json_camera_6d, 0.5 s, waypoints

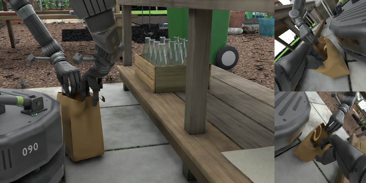R -159 33 1065, 0 96 28, -61 -22 76, 27, tips 15 25 124, 23 68 125, 6 67 125, -10 40 66, -21 39 60. L -263 10 1188, 21 98 0, -57 12 81, 0, tips 13 -40 124, 21 -46 124, 4 -47 126, -12 -47 122, -27 -49 109. Camera 550, -1 -96 -28
{"right": {"position": [-0.159, 0.033, 1.065], "rotation": [-0.793, 0.172, -0.585, -0.609, -0.220, 0.762], "gripper": 0.027, "thumb": [0.015, 0.025, 0.124], "index": [0.023, 0.068, 0.125], "middle": [0.006, 0.067, 0.125], "ring": [-0.010, 0.040, 0.066], "little": [-0.021, 0.039, 0.060]}, "left": {"position": [-0.263, 0.010, 1.188], "rotation": [-0.795, 0.174, -0.580, -0.568, 0.119, 0.814], "gripper": 0.000, "thumb": [0.013, -0.040, 0.124], "index": [0.021, -0.046, 0.124], "middle": [0.004, -0.047, 0.126], "ring": [-0.012, -0.047, 0.122], "little": [-0.027, -0.049, 0.109]}}

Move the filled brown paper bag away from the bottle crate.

{"right": {"position": [-0.159, 0.037, 1.066], "rotation": [-0.792, 0.172, -0.586, -0.611, -0.220, 0.761], "gripper": 0.011, "thumb": [0.015, 0.033, 0.124], "index": [0.023, 0.059, 0.125], "middle": [0.006, 0.057, 0.125], "ring": [-0.010, 0.040, 0.065], "little": [-0.021, 0.039, 0.060]}, "left": {"position": [-0.263, 0.010, 1.189], "rotation": [-0.795, 0.174, -0.581, -0.568, 0.119, 0.814], "gripper": 0.000, "thumb": [0.017, -0.055, 0.119], "index": [0.020, -0.040, 0.121], "middle": [0.005, -0.044, 0.123], "ring": [-0.012, -0.047, 0.122], "little": [-0.027, -0.049, 0.109]}}
